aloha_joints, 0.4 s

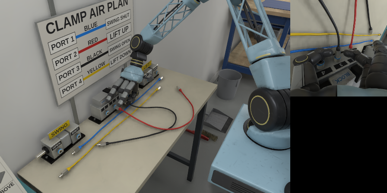R joints 46 46 41 109 7 43 -111, 655 2 40, -4 56 -83, -6 82 57, 29, tips 0 -28 159, 30 108 170, 0 24 160, -30 108 169. Torso joints 473. Camera 90 716 726, 44 -68 -58, -84 -54 0
[0.794, 0.798, 0.721, 1.909, 0.120, 0.759, -1.936, 0.19, 0.000, -0.028, 0.159, 0.030, 0.108, 0.170, 0.000, 0.024, 0.160, -0.030, 0.108, 0.169, 0.473]

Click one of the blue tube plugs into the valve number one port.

[0.807, 0.787, 0.727, 1.910, 0.121, 0.773, -1.939, 0.22, 0.000, -0.030, 0.158, 0.030, 0.124, 0.157, 0.000, 0.026, 0.160, -0.030, 0.124, 0.158, 0.473]
